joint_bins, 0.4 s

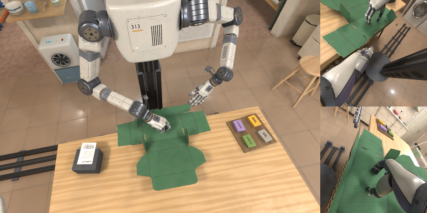R joints -1 23 -47 109 30 -57 -26, 309 -3 817, 0 0 -100, 33 94 0, 54, tips 15 14 124, 24 85 125, 6 81 125, -10 40 65, -21 39 58. L joints -51 53 2 118 82 -59 -14, 111 259 868, -68 -35 -65, -71 56 44, 30, tips 55 -104 74, 27 -144 97, 5 -153 102, -18 -145 97, -39 -123 85. Torso joints 846. Base. Camera 804 -64 1762, -56 8 -82, 19 98 -4

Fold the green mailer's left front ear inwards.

128 128 128 129 127 128 128 150 128 128 128 128 128 128 128 128 128 128 128 128 128 128 128 134 124 119 131 119 129 136 78 128 128 128 128 128 128 128 128 128 128 128 128 128 128 128 128 128 128 128
